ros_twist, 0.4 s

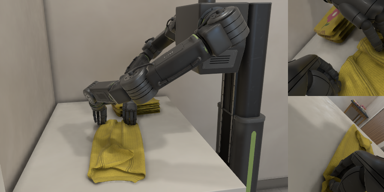R 310 -172 14, 0 0 -100, 9 100 0, 1, tips 14 36 101, 17 49 104, 4 51 104, -10 49 103, -23 50 92. L 445 -180 15, 0 0 -100, 14 99 0, 0, tips 14 -42 99, 17 -51 105, 4 -48 103, -11 -48 102, -23 -49 92. Base. Camera 442 948 464, -16 -95 -28, -99 17 -2

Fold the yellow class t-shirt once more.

right_twist: {linear: {x: -0.002, y: 0.005, z: 0.000}, angular: {x: 0.00, y: 0.00, z: 0.00}}
right_gripper: {position: 0.000}
right_thumb: {thumb_x: 0.007, thumb_y: 0.040, thumb_z: -0.025}
right_index: {index_x: -0.002, index_y: -0.025, index_z: -0.011}
right_middle: {middle_x: 0.000, middle_y: -0.015, middle_z: -0.004}
right_ring: {ring_x: 0.000, ring_y: -0.002, ring_z: 0.000}
right_little: {little_x: 0.000, little_y: -0.003, little_z: 0.000}
left_twist: {linear: {x: 0.001, y: 0.011, z: 0.000}, angular: {x: 0.00, y: 0.00, z: 0.00}}
left_gripper: {position: 0.000}
left_thumb: {thumb_x: 0.003, thumb_y: -0.027, thumb_z: -0.017}
left_index: {index_x: 0.001, index_y: 0.019, index_z: -0.008}
left_middle: {middle_x: 0.000, middle_y: 0.011, middle_z: -0.003}
left_ring: {ring_x: 0.000, ring_y: 0.006, ring_z: 0.000}
left_little: {little_x: 0.000, little_y: 0.005, little_z: 0.000}
cmd_vel: {linear: {x: 0.000, y: 0.000}, angular: {z: 0.000}}
